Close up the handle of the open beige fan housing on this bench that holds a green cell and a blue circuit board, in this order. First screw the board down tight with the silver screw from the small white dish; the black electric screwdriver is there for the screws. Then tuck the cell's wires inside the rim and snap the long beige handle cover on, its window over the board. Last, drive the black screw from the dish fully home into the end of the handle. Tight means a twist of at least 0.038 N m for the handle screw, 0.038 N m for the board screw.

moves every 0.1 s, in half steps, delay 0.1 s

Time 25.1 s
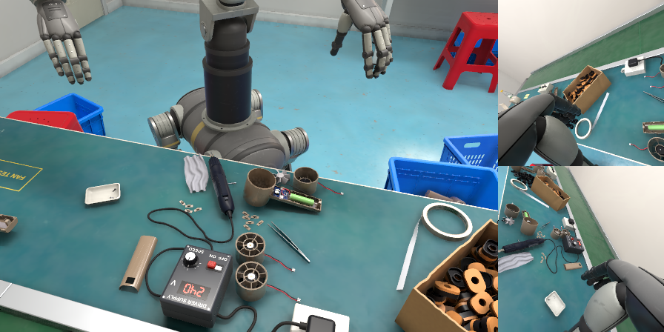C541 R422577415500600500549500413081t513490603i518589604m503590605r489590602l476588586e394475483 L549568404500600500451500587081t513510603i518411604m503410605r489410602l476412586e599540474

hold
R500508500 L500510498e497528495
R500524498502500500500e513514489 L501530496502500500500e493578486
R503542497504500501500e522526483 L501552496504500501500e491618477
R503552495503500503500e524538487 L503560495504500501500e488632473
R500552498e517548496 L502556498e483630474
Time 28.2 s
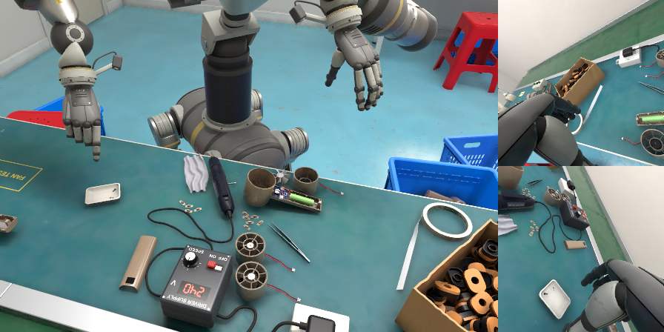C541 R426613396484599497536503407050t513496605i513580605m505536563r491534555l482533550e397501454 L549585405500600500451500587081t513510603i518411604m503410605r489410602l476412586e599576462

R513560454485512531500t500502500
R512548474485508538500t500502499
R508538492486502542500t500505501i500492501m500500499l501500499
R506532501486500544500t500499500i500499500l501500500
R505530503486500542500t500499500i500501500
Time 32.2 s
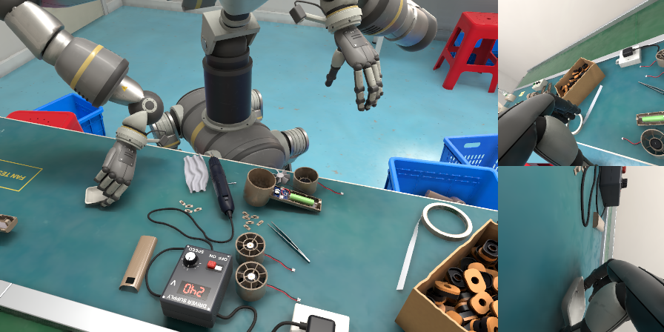C541 R428636388432571480528500404033t512506605i512567605m505536562r491534555l482533550e394550429 L549585404500600500451500587081t513510603i518411604m503410605r489410602l476412586e599576462

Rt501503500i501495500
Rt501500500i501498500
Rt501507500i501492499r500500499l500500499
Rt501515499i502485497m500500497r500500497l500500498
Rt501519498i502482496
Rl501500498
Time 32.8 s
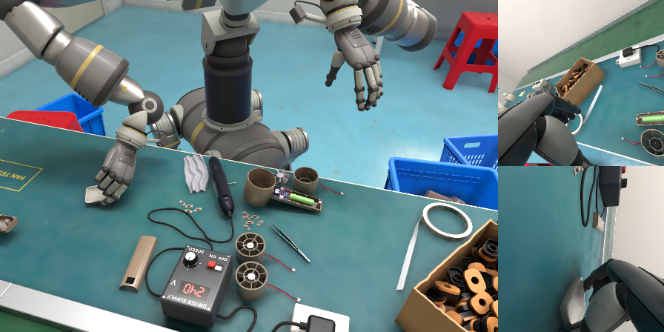C541 R428636388432571480528500404029t512508605i513563605m505536560r491534554l482533549e394550429 L549585404500600500451500587081t513510603i518411604m503410605r489410602l476412586e599576462

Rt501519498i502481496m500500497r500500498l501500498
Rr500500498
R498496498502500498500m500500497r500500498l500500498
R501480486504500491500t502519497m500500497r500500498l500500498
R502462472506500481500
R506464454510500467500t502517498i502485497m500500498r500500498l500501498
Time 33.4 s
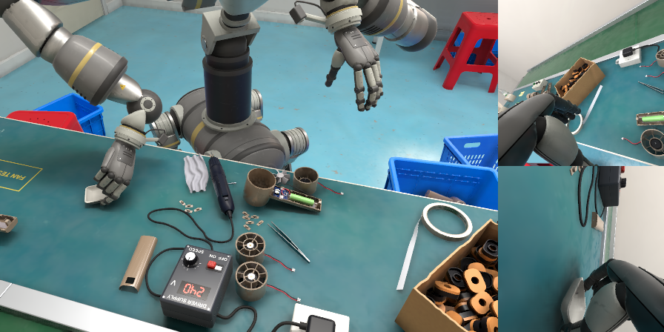C541 R429634386436574481529500404021t513513604i513557605m505536555r492533550l482533545e393543429 L549585404500600500451500587081t513510603i518411604m503410605r489410602l476412586e599576462

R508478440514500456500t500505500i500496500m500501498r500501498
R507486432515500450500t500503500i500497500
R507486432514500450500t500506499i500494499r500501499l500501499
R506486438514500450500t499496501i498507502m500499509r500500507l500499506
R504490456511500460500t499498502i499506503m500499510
